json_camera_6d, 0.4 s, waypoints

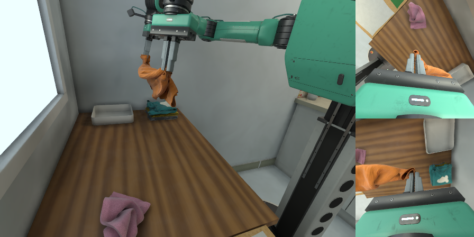R -143 -285 760, -27 90 34, -33 -42 85, 3. L -27 -139 453, -18 95 24, -86 -27 44, 6. Base. Camera 1227, 8 -91 -41
{"right": {"position": [-0.143, -0.285, 0.760], "rotation": [-0.904, -0.116, -0.411, -0.330, -0.420, 0.845], "gripper": 0.003}, "left": {"position": [-0.027, -0.139, 0.453], "rotation": [-0.483, 0.129, -0.866, -0.858, -0.270, 0.438], "gripper": 0.006}, "base": [0.000, 0.000, 0.000]}

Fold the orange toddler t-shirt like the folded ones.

{"right": {"position": [-0.143, -0.284, 0.759], "rotation": [-0.905, -0.116, -0.410, -0.329, -0.420, 0.846], "gripper": 0.001}, "left": {"position": [-0.027, -0.139, 0.453], "rotation": [-0.483, 0.128, -0.866, -0.857, -0.270, 0.438], "gripper": 0.007}, "base": [0.000, 0.000, 0.000]}
